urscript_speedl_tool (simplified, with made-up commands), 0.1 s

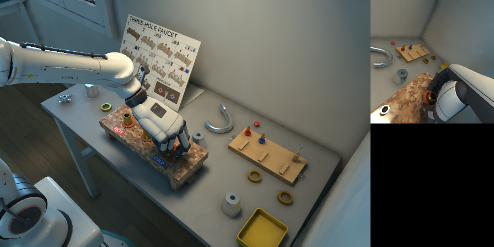R -56 663 572, 0 100 0, 90 0 -43, 40, tips 21 35 176, 34 96 178, 9 96 178, -14 60 80, -31 60 73. Base. Camera 777, 0 70 71, 100 1 0

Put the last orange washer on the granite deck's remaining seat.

speedl(in_tool([-0.004, 0.007, 0.015, 0.00, 0.00, 0.00]), a=5)
rq_move(208)
set_thumb([0.000, 0.000, 0.000])
set_index([0.000, 0.000, 0.000])
set_middle([0.000, 0.000, 0.000])
set_ring([0.000, 0.000, 0.000])
set_little([0.000, 0.000, 0.000])
set_base([0.000, 0.000, 0.00])
